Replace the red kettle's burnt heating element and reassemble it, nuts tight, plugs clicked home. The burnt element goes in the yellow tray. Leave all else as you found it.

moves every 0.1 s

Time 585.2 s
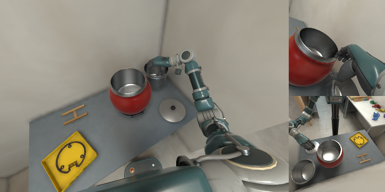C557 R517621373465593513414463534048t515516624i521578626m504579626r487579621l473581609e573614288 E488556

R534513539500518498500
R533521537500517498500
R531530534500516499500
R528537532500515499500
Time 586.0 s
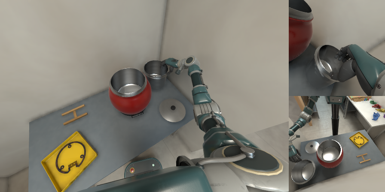C557 R541645401475594524434466567048t515516624i521578626m504579626r487579621l473581609e569610294 E488556

R505525506501504499500
R500514501
hold
R500499498500500499500
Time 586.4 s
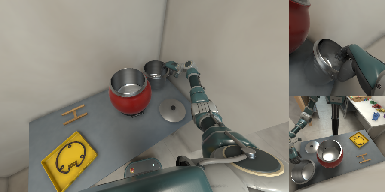C557 R543652403477594525437466569048t515516624i521578626m504579626r487579621l473581609e567610295 E488556

hold
R499500498i500499500m500499500r500498500l500498500
R498507498t501506499i500496499m500498499
R498514498t500502500i500498500
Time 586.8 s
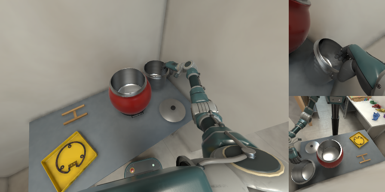C557 R543653403477594525436466569045t515517624i521577626m504578625r487578621l472579609e567610295 E488556

R498520499m500499500
R498522499
R498520499t500499500
R499514498
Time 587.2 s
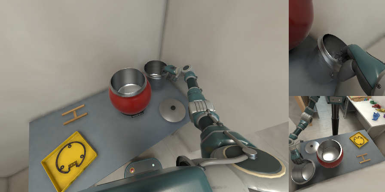C557 R542662403477594525436466569044t515518624i521576626m504577625r487577621l472579609e564610296 E488556

R499507498
hold
hold
Rt500503500i500496500m500497500r500498500l500497500
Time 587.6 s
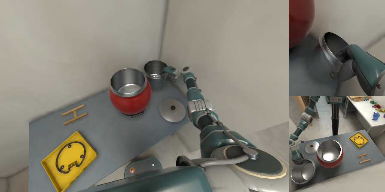C557 R542664403477594525436466569044t515517624i521576626m504577625r487577621l472579609e563609297 E488556

Rt500505500i500494500m500495500r500495500l500494500
Ri500494500m500495500
Rt500504500i500494500m500495500r500496500l500494500
Rt500504500i500494500m500495500r500496500l500495500
